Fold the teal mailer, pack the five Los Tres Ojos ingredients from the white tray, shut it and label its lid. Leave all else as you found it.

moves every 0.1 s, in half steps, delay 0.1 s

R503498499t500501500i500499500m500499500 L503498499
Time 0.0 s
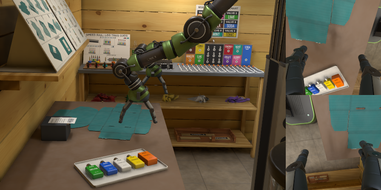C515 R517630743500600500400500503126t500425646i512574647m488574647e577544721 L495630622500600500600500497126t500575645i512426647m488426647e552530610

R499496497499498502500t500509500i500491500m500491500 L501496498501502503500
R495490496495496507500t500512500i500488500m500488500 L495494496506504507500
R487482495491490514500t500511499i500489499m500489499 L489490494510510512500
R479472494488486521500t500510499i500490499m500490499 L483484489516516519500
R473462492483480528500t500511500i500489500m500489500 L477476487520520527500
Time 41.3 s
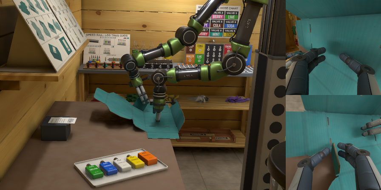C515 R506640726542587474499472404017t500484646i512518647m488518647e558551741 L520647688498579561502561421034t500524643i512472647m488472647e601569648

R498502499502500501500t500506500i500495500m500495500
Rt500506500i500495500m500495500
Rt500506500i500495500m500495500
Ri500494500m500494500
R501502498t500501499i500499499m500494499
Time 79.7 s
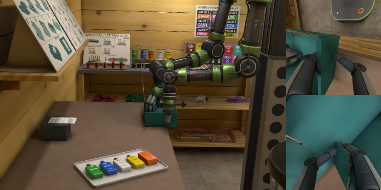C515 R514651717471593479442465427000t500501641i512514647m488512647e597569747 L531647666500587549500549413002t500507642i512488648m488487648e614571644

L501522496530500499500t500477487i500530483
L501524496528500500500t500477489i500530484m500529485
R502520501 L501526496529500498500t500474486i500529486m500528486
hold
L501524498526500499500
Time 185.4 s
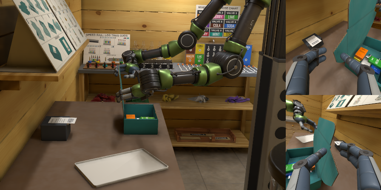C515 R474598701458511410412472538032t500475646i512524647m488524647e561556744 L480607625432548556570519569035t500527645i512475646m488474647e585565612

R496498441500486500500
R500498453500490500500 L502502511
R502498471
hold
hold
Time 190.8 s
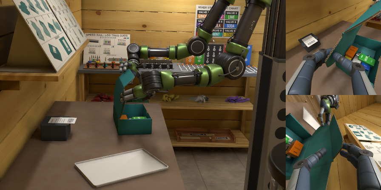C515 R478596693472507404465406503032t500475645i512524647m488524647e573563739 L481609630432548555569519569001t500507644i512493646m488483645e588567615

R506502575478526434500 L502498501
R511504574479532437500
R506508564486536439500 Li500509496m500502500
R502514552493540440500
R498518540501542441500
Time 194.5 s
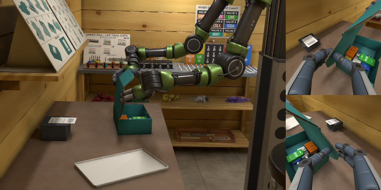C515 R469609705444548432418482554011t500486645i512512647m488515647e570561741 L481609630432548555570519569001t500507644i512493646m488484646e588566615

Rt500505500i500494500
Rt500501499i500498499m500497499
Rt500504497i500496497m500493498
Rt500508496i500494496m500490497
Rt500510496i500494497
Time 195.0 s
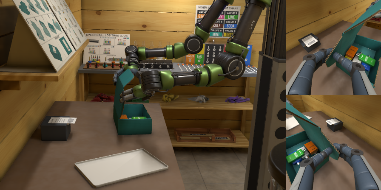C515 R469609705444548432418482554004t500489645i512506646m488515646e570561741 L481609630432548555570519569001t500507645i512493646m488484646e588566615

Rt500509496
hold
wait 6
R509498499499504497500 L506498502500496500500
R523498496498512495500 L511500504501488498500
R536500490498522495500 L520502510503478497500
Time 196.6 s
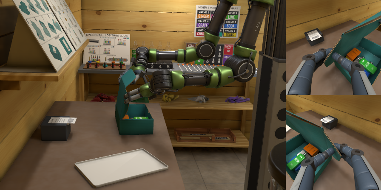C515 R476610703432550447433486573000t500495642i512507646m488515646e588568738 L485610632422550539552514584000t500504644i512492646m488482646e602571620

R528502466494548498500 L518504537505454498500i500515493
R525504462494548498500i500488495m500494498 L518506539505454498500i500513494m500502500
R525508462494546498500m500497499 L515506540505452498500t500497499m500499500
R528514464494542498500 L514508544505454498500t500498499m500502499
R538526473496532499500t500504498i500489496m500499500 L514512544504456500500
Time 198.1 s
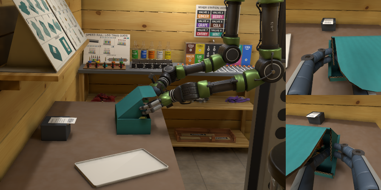C515 R495628697414544474468493594000t500491644i512508646m488507644e618572736 L502626644410544497500507600001t500508645i512490646m488488644e633571624

Li500514494
hold
hold
L502498501500500500500
hold
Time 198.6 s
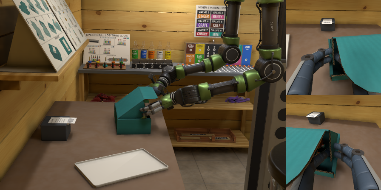C515 R494628697414544474468493594000t500491645i512508646m488507644e618572736 L502627644410543499502507600001t500508645i512491646m488488644e633571625

hold
hold
hold
L502498501500500500500
hold
hold
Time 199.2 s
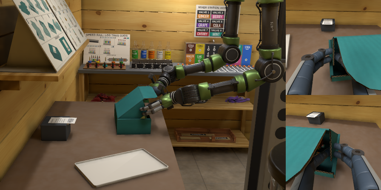C515 R494627697414544474468493594000t500491644i512508646m488507644e618572736 L502626643410543499502507600001t500508645i512491645m488488644e633571625

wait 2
Lt500496499i500508497
Lt500499500i500501500
Lt500501500i500499500m500499500
Lt500503500i500498500m500497500
R503500499 Lt500504499i500497499m500495500
Lt500511500i500493500m500491501
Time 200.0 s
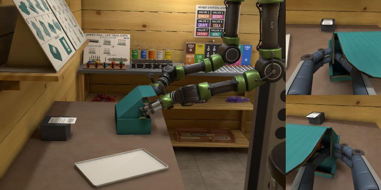C515 R494627697414544474468493594000t500491644i512508646m488507644e618572736 L502626644410543499502507600004t500509645i512489646m488488644e633571625

Lt500518500i500484500m500482502
Lt500524500i500477501m500475502
Lt500526500i500473501m500471502
Lt500519500m500480501
Lm500491500
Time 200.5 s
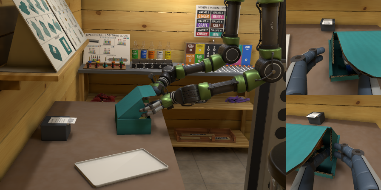C515 R494627697414544474468493594000t500491644i512508646m488507644e618572736 L502626644410543499502507600055t500536646i512466647m488461647e633571625

Lm500501500
hold
Lm500502500
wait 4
L509500499
L525504496499502497500
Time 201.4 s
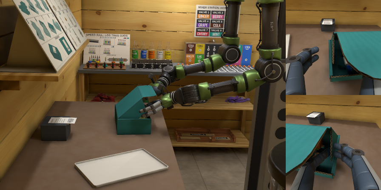C515 R494627697414544474468493594000t500491644i512508646m488507644e618572736 L502626644410543499502507600074t500546646i512455647m488454647e633571625

L545502489
L561494474
L565482456
L553468439498502499500
L531456435497508497500
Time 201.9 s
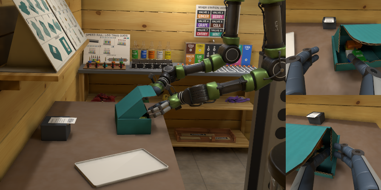C515 R494627697414544474468493594000t500491644i512508646m488507644e618572736 L512625639410544500503507600074t500546646i512455647m488454647e641569626

L508448443496516494500
L492442459495524490500
L480438473493532485500
L477436483491536484500
L476436491492538482500
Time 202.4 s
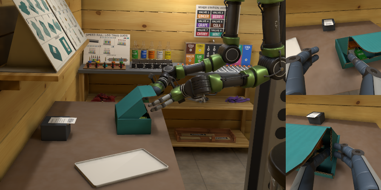C515 R494627697414544474468493594000t500491644i512508646m488507644e618572736 L512614630414550512519510598074t500546646i512455647m488455647e640569631

L478442501490540481500
L482450513490540481500
L487462523490540481500
L491468531490540481500
L492472540491540484500
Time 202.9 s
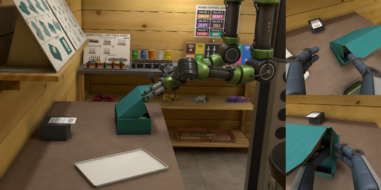C515 R494627697414544474468493594000t500491644i512508646m488507644e618572736 L509604632428562531547512587074t500546646i512455647m488455647e624572627

L492474550490538488500
L491478565489534489500
L490488584491532490500
L490500596493528489500
L488516607496528488500
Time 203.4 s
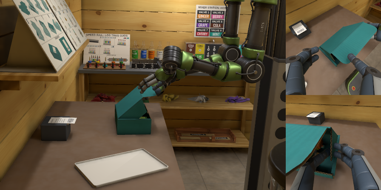C515 R494627697414544474468493594000t500491644i512508646m488507644e618572736 L507600645443571542569512571074t500546646i512455647m488455647e611572624

L488528602497524486500
L489538588498518489500
L493538564
L498532540500506496500
L501522520501502498500
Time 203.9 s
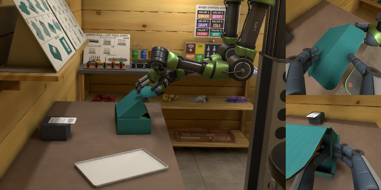C515 R494628697414544474468493594000t500491644i512508646m488507644e618572736 L504607663455576548579508561074t500546646i512455647m488455647e602571625

Lt500501500
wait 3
Rt500504499i500494498 L502500501
Rt500501500i500499500
Rt500499500i500501500m500501500
Rt500497500i500503500m500503500 Lt500501500
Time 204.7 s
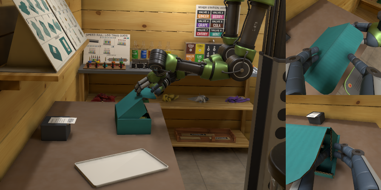C515 R495628697414544474468493594001t500490645i512509647m488507644e618572736 L504609665456576548579507561074t500546646i512455647m488455647e601570625

Rt500496499i500504499m500505500
Rt500493500i500509500m500509501
Rt500492501i500509500m500509502 Lt500501500
Rt500493501m500507502
Rm500505501
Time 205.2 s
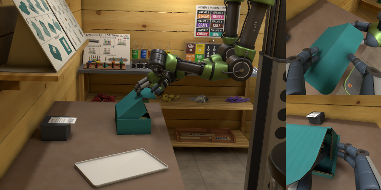C515 R494628697414544474468493594018t500482645i512518647m488516646e618572736 L504609665456576548579507561074t500547645i512455647m488455647e601570625

hold
hold
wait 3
R507498503
R520496510
R535492521
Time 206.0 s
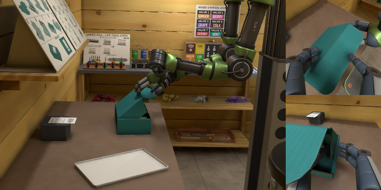C515 R495628698414544474468493594024t500479646i512520647m488520646e618572736 L504609665456576548579507561075t500547645i512455647m488455647e601570625

R549484540
R549476557501500498500
R530468573501498498500
R497462576504496495500
R459456564507490488500
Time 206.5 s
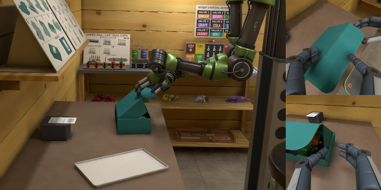C515 R503623708415545473467493594025t500478646i512520647m488520646e627571735 L504609665456576548579507561075t500547645i512455647m488455647e601570625

R427454547511484481500
R405454531515480476500
R396458515518478475500
R398464494519476473500 Lt500499500
R406474471519476471500
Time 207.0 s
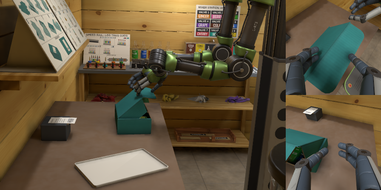C515 R486615716426559468454490588024t500478646i512520647m488520646e608572736 L504609665456576548579507561076t500548645i512455647m488455647e601570625

R416484451520476469500
R423494437520474469500 Lt500498500
R428498430520474469500
R434504424518476470500
R443512419516478474500
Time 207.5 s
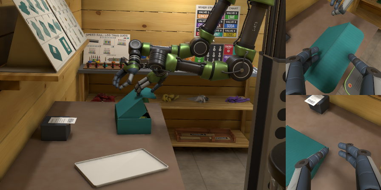C515 R469614705447578466436490576024t500478646i512520647m488520646e577564736 L504609665456576548579507561075t500547645i512455647m488455647e601570625

R459524414511484481500
R477538408509490488500
R493550404
R502554403
R504550414
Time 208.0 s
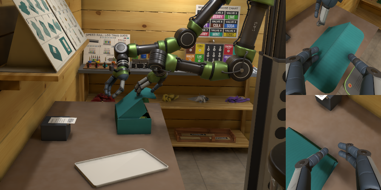C515 R462621686459585468429492570024t500478646i512520647m488520646e556552728 L504609665456576548579507561074t500547645i512455647m488455647e601570625

R506540434
R505526457
R504514478
hold
hold
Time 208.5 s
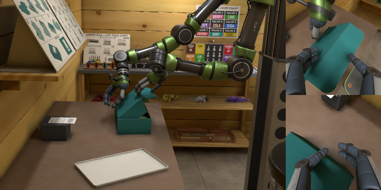C515 R462629674459586468429492570024t500478646i512520647m488520646e551547722 L504609665456576548579507561074t500546645i512455647m488455647e601570625

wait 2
L500500500499502502500
hold
R504502500 L499500502499502504500
R508508501 L499500502
R512518502 Lt500500501
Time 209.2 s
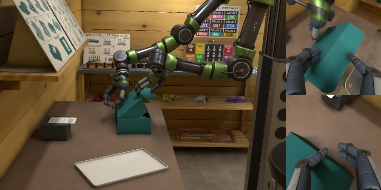C515 R462629674459585468429492570024t500478646i512520647m488520646e551547722 L504609665456576549580508560074t500546645i512455647m488455647e601570625

R514524503 L500500500499500502500
R513522505 L502502501499500508500
R511518504 L506504502498500516500
L509508503497500526500t500499500
L514510503496500535500
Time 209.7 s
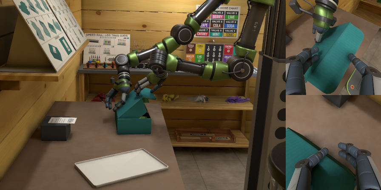C515 R464633674459585468429492570024t500479645i512520647m488520646e551547722 L504609665453574548580512559075t500547646i512455647m488455647e602571625

Rt500499500 L515514501496500539500
L513516500495500543500
R506504502 L508520501495500543500t500499500
L502524501495500543500t500499499
Rt500498501 L494530500497500537500
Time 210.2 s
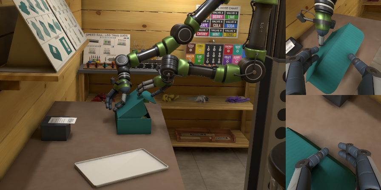C515 R464633674459585467429493570023t500480645i512520647m488520646e551546721 L505612665435560546573534559075t500547646i512455647m488455647e615572625

L485534499497500526500
Rt500497501 L474534497499500508500
L465534496499500491500
L465526496501498481500
Rt500497501 L473520498501498479500
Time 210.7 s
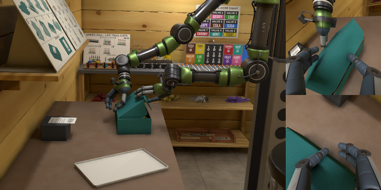C515 R464633674459585467429492570023t500479645i512520647m488520646e550546721 L502618665427551546568545558075t500547645i512455647m488455647e616572625

Rt500497501 L483512500501500485500
hold
Rt500497501
L500500500t500498501
hold
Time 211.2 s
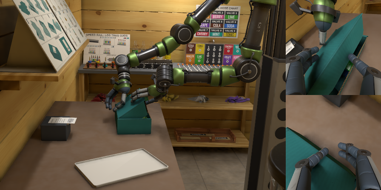C515 R464633675459585467429492570024t500479645i512520647m488520646e550546722 L498621665432557547572538558075t500547645i512455647m488455647e609572625

Rt500496501
L500502500499498497500
L502510501500498494500
L503518503500496489500
L507528503500496487500
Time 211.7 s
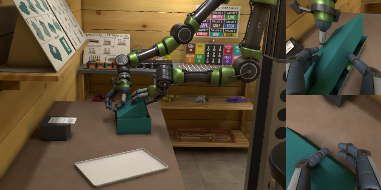C515 R464633675459585467429492570024t500479646i512520647m488520646e550546721 L498622665433558546572537558074t500547646i512455647m488455647e608572625

L511530504502498490500
L520532503501498492500
L528528504502500490500m500503500
L535526504503500486500t500496500i500502500
L535526504503500480500t500492499i500506499m500508500
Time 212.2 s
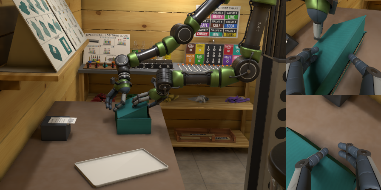C515 R464633675459585467429492570024t500478646i512520647m488520646e550546721 L501627665436562546574532559077t500548646i512455647m488450646e608572625

L533532504504498472500t500489499i500509499m500513500
Rt500498500 L525528503505498470500t500503500i500497500m500506500
L521532501505498470500m500509500
Rt500499500 L518534498503500474500m500512501
L515534495504498478500m500517502
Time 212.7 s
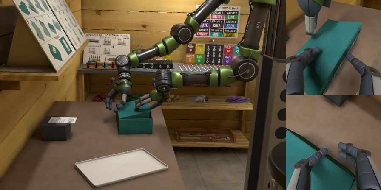C515 R465634675459585468429492570026t500476646i512520647m488520646e550546721 L504629667444569547577522559076t500544646i512457647m488443645e606571626

Rt500499500 Lm500519503
Rt500501500 L513534494m500521503
Lm500523503
L515534495507496481500m500526503
Lm500528502
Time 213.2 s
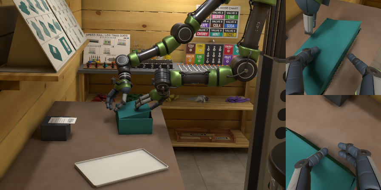C515 R465634675459585467429492570025t500478646i512520647m488520646e550546721 L504629667446570546578522558080t500546646i512455647m488443644e605571626

Lm500530502
Lm500532501
Lm500529500
Lm500517499
R504492501t500495500i500506500m500506500 L510506502m500514499
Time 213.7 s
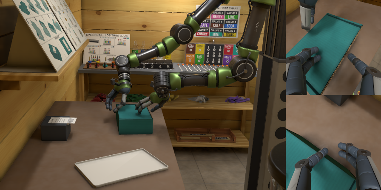C515 R464634674460586468429492570025t500478646i512520647m488520646e550546721 L505633665448572546578518560071t500546646i512455647m488462647e605571626

R502480505 L509496499m500512499
R500468513501502498500 L502482494501496492500m500511499
R501454522506506496500 L489464489500490489500m500508499
R503450531511510493500 L471452485496484488500m500495500
R512456541518518487500 L458458482490474486500m500486500
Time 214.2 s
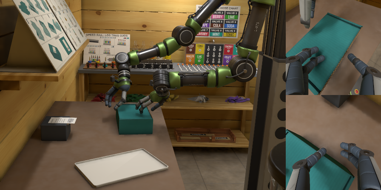C515 R464630676460586469429492570035t500473646i512526647m488526646e554549723 L505630665450574546577514562066t500546646i512455647m488472646e604571626

R520466550523524485500 L447470482487468484500m500485500
R523474553526528482500 L440480484484462481500m500489500
R525480554529530481500 L437484485484460481500
R525482554529530481500 L435488484484460479500
R525484554529530481500 L436488483484460479500
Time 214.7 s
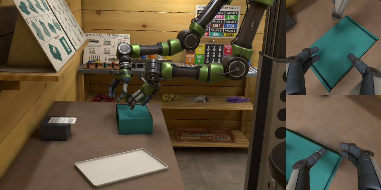C515 R468623687466594489440487579036t500473646i512526647m488526646e560554724 L494624661452583527563512577074t500546646i512455647m488456647e596569626

R523482551528528483500 L436488483484460481500
R521484546526526482500 L437488485482460480500
R518488539522520487500 L437488485482460480500
R511490528514514490500 L435486484482460480500
R507494515508508495500 L435488484484460481500
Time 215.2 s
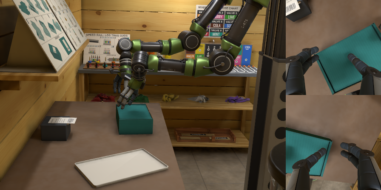C515 R472620698479597513455478586036t500473646i512526647m488526646e561555724 L480622656461592504540514590074t500546646i512455647m488455647e581564629

L436488483484460481500
L434488482484460481500
L434486482484460481500
L433486484484460481500
L442488485485464484500
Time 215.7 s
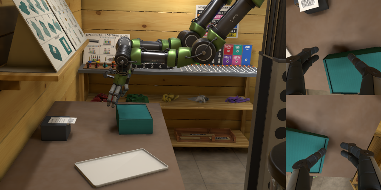C515 R473620700482597518457476587036t500473646i512526647m488526646e560555724 L466621652477596483515521597074t500546646i512455647m488455647e562553633

L463490490490476488500
hold
hold
hold
hold
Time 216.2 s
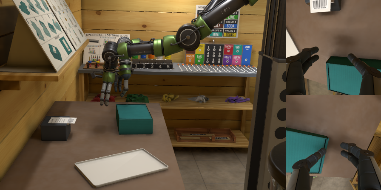C515 R473620700482597518457476587036t500473646i512526647m488526646e561555724 L458619650489596473501527596074t500546646i512455647m488455647e548539635

hold
hold
hold
R501500498
hold
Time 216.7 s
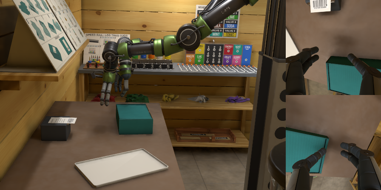C515 R473620700482597518457476587036t500473646i512526647m488526646e560555724 L458619650489596473501527596074t500546646i512455647m488455647e548539635

hold
hold
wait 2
R502496501 Le496502500
L503496499
Re496516500 L504496500e500520500
